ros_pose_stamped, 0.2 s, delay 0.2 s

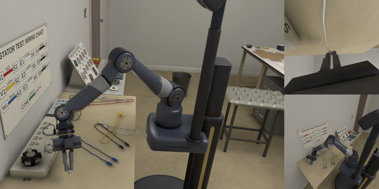R 507 403 65, -19 61 -77, -92 -39 -7, 10. Base. Camera 274 1225 794, -4 -91 -42, -100 2 7
pose: {position: {x: 0.5068, y: 0.4028, z: 0.0655}, orientation: {x: -0.792, y: 0.509, z: 0.261, w: 0.215}}
gripper: {position: 0.0101}
base: {forward: 0.0000, left: 0.0000, turn_left: 0.000}

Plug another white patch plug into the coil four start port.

pose: {position: {x: 0.5345, y: 0.3188, z: 0.1084}, orientation: {x: -0.888, y: 0.434, z: 0.019, w: 0.152}}
gripper: {position: 0.0002}
